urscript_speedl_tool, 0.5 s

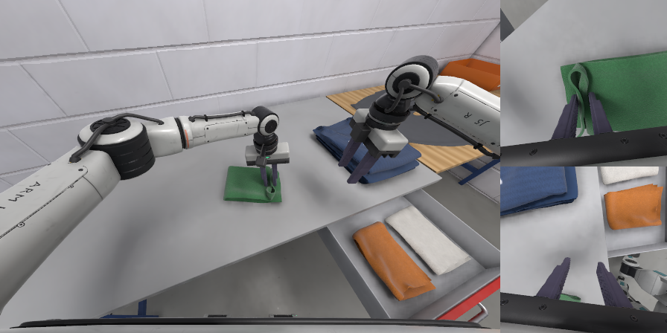R 289 375 319, 0 100 0, 4 0 -100, 54. L 74 493 368, 15 99 -1, -99 15 5, 22. Base. Head 0 48. Camera 1326, 0 74 67, 100 0 0

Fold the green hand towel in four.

speedl(in_tool([0.000, 0.000, -0.001, 0.00, 0.00, 0.00]), a=5) # right
rq_move(148) # right
speedl(in_tool([0.002, -0.018, -0.002, 0.00, 0.00, 0.00]), a=5) # left
rq_move(176) # left
set_base([0.000, 0.000, 0.000])
set_head([0.00, 0.00])
